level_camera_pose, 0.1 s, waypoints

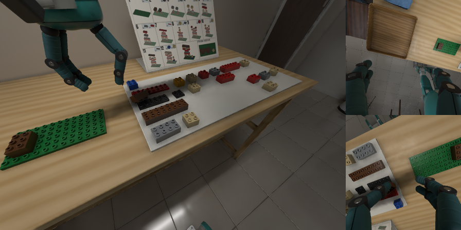R -150 120 222, 0 100 0, -99 0 -16, 52, tips 0 -35 146, 12 34 147, -12 34 147. L -522 -126 -72, 0 100 0, 78 0 63, 126, tips 0 75 145, 12 -74 147, -12 -74 147. Base. Head -39 46. Camera 998, 0 72 70, 100 0 0
R462530305500600500401500484052t500500500i500500500m500500500 L370469232500600500578500563126t500500500i500500500m500500500 B500500500 E500500

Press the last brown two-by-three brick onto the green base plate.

R463531306496600506403497477064t500493500i500507500m500506500 L370468232499600501578500563126 E501500
